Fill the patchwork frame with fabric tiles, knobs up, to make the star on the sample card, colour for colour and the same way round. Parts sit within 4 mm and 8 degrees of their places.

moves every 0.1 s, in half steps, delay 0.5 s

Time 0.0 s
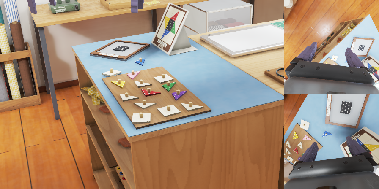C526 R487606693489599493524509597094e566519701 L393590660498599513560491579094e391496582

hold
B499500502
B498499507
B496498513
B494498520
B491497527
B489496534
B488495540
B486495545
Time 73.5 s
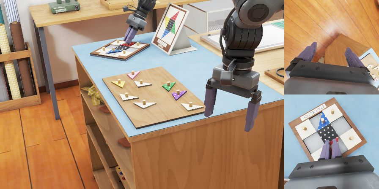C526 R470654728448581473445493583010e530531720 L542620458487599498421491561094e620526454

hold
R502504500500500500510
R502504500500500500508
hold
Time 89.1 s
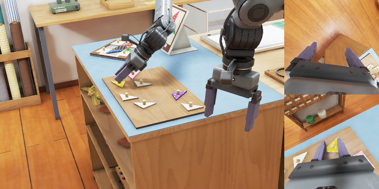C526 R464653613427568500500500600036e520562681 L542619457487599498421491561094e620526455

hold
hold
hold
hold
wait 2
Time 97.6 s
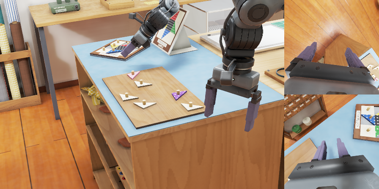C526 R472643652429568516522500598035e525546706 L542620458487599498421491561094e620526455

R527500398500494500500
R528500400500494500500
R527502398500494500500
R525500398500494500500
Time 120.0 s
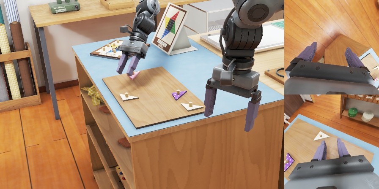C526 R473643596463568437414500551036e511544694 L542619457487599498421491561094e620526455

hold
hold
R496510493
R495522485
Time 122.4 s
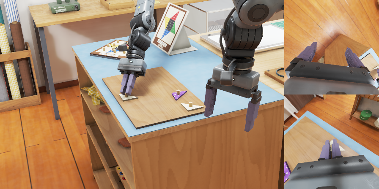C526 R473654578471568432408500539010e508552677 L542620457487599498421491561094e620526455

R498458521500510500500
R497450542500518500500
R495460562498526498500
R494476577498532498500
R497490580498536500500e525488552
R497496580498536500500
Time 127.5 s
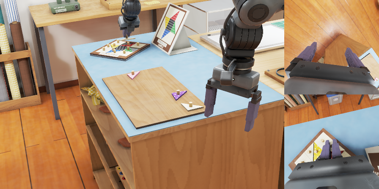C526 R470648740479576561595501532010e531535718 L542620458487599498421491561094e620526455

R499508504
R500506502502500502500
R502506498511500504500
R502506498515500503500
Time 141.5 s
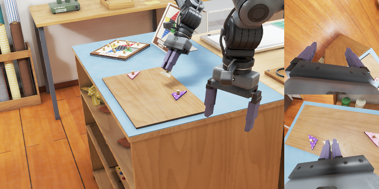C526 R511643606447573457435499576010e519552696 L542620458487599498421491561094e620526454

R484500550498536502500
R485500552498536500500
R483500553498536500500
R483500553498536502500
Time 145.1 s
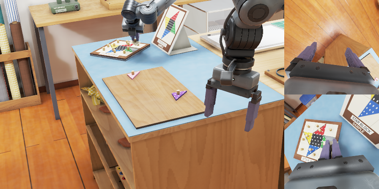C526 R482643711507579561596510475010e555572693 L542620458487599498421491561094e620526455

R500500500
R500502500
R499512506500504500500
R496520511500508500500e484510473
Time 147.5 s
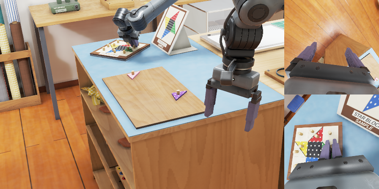C526 R481654716522577560592504462010e546575682 L542620458487599498421491561094e620526455

hold
R502502500500500500510
R502502500500500500508
hold
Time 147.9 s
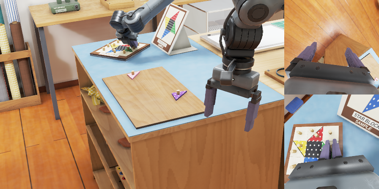C526 R481654716525576561593500462010e544574681 L542620458487599498421491561094e620526455

hold
hold
hold
hold
hold
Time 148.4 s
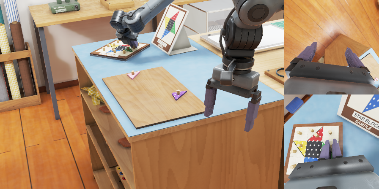C526 R481654716525576561593500462021e544574681 L542620458487599498421491561094e620526455

R500484500
R498466500
R494446501500496500500
R487430497502492500540
R476422491503482497540
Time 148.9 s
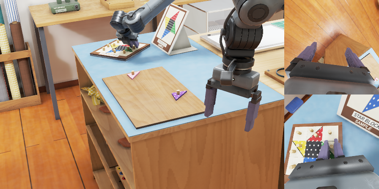C526 R481655716525576561593500462018e544574681 L542620458487599498421491561094e620526455

R464424485503474497540
R458434484504470499540
R457448482506468499540
R460458484506470499540
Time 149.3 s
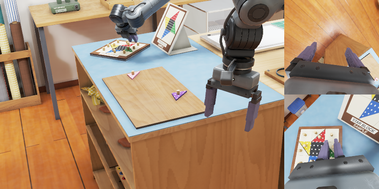C526 R479643716522575562594501465018e546571691 L542620458487599498421491561094e620526455

R465462487504474499527
R473470489502480500500
R480480492502486500500
R489490496502492500500
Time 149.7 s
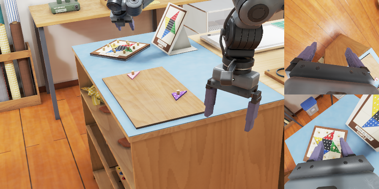C526 R471628712509573568599500487067e543563701 L542620458487599498421491561094e620526455

hold
R500500500
hold
hold
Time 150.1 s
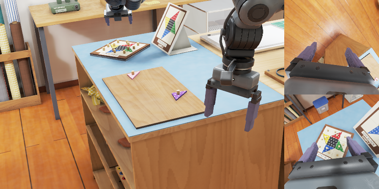C526 R464622710498571570600500503094e542560704 L542620458487599498421491561094e620526455

hold
hold
hold
hold
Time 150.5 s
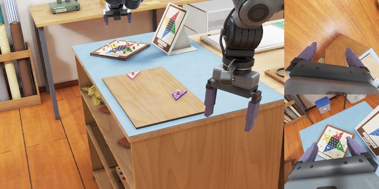C526 R464621710497571571600500504094e542560704 L542620458487599498421491561094e620526455

hold
hold
hold
hold
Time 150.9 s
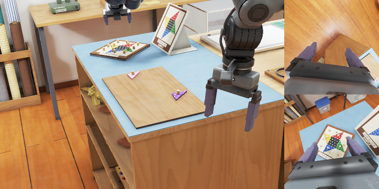C526 R464621710497571571600500504094e542560704 L542620458487599498421491561094e620526455

hold
hold
hold
hold
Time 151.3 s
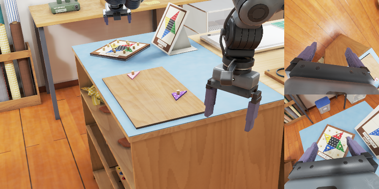C526 R464621710497571571600500504094e542560704 L542620458487599498421491561094e620526455

done
